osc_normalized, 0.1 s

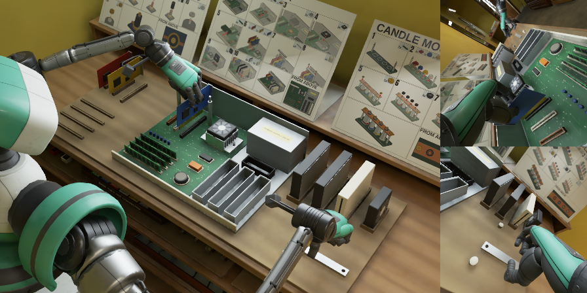R 460 -507 60, 0 -1 -100, 100 0 0, 18, tips 17 24 107, 17 70 107, 6 44 74, -10 40 66, -21 39 59. L 624 11 123, 30 -7 -95, 4 100 -6, 0, tips 14 -42 124, 23 -54 125, 6 -54 125, -10 -43 56, -22 -42 50. Base. Camera -251 -771 1026, 58 45 -68, 61 -79 0

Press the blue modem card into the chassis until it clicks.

[0.000, 0.000, 0.000, 0.000, 0.000, 0.000, 0.62, 0.000, 0.000, 0.000, 0.000, 0.000, 0.000, 0.000, 0.000, 0.000, 0.000, 0.000, 0.000, 0.000, 0.000, 0.000, -0.002, 0.006, -0.007, -0.011, -0.037, -0.006, 1.00, 0.000, 0.000, 0.000, 0.000, 0.000, 0.000, 0.000, 0.000, 0.000, 0.000, 0.000, 0.000, 0.000, 0.000, 0.000, 0.000, 0.000, 0.000]
